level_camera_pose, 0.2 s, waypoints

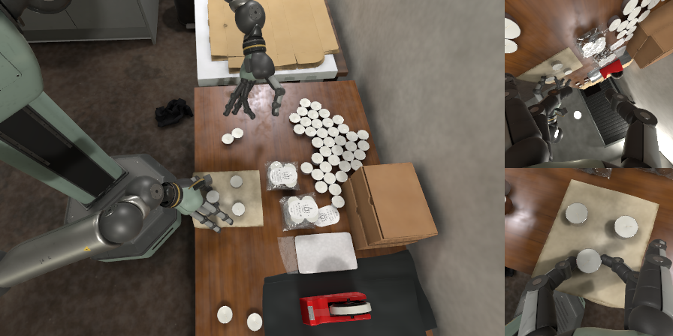R -89 746 234, 51 83 24, 44 -1 -90, 34, tips 0 -27 145, 23 92 138, 0 25 147, -23 92 138. L 52 602 430, 17 58 -80, 85 -49 -17, 50, tips 0 35 145, 23 -103 129, 0 -33 146, -23 -102 129. Camera 1519, 4 92 40, 100 -4 0
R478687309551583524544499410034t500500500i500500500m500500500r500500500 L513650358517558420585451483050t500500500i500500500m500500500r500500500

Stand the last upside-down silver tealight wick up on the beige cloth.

R478687309551583524544499410035t500499500i500501500m500501500r500501500 L513650358517558420585451483051
